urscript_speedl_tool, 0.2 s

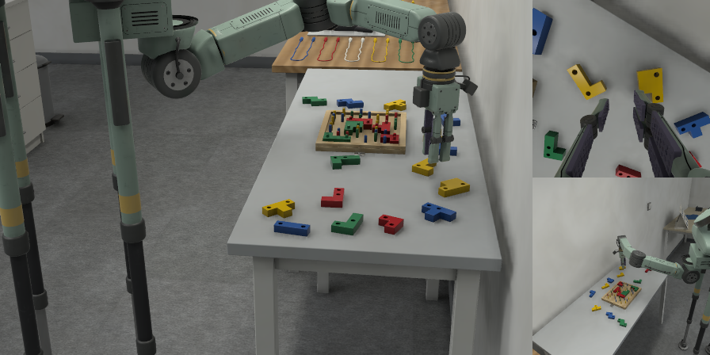R 330 589 1526, -1 100 1, 31 1 -95, 35. Base. Camera 662, -1 39 92, 100 2 0

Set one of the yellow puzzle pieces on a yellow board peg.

speedl(in_tool([-0.021, 0.201, 0.027, -0.03, -0.02, -0.52]), a=5)
rq_move(180)
set_base([0.000, 0.000, 0.00])
